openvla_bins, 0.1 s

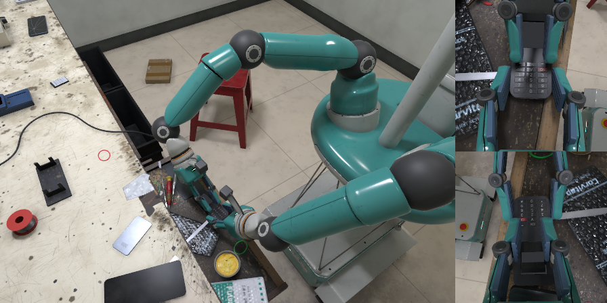R -46 141 833, 49 85 22, -73 53 -44, 22. L -22 171 826, -52 0 86, 73 -52 44, 47. Camera 1451, 1 -63 -78

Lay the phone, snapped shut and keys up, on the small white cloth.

128 125 124 128 128 128 58 128 128 128 128 128 128 114
